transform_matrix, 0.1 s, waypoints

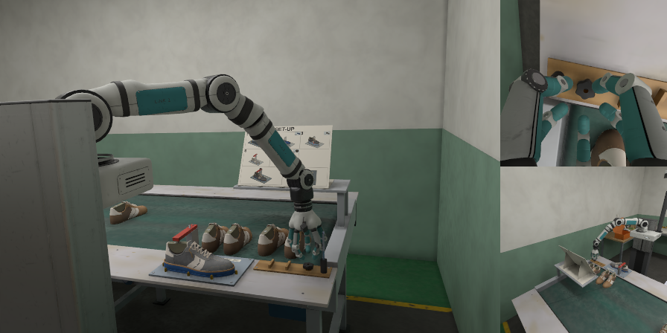R 572 -413 67, -1 -9 -100, 70 71 -7, 49, tips 0 -36 146, 30 -9 146, 18 25 146, -18 25 146, -29 -9 146. Base. Camera -626 -633 578, 93 32 -17, 32 -95 -5
matrix: -0.718 0.696 -0.014 0.572 0.694 0.714 -0.087 -0.413 -0.050 -0.072 -0.996 0.067; gripper: 0.049; thumb: 0.000 -0.036 0.146; index: 0.030 -0.009 0.146; middle: 0.018 0.025 0.146; ring: -0.018 0.025 0.146; little: -0.029 -0.009 0.146
base: 0.000 0.000 0.000

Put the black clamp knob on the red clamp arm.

matrix: -0.715 0.699 -0.009 0.574 0.697 0.711 -0.094 -0.414 -0.059 -0.073 -0.996 0.065; thumb: 0.000 -0.034 0.146; index: 0.030 -0.010 0.146; middle: 0.019 0.025 0.146; little: -0.030 -0.009 0.146
base: 0.000 0.001 0.000
